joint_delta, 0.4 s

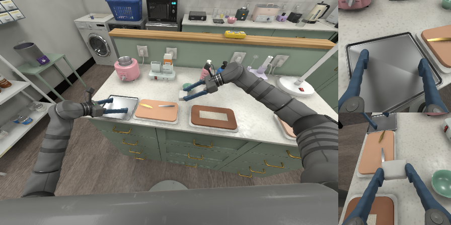R joints 57 49 -57 93 -88 73 -76, 571 -124 89, 9 81 -57, 99 -11 0, 53. L joints 6 35 4 114 -139 80 -50, 564 284 22, 64 -52 -57, -63 -77 0, 124. Camera 95 -3 530, 62 -3 -79, -4 -100 0

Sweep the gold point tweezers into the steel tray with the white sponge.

R494497496495502493493499 L498492487511480498515500
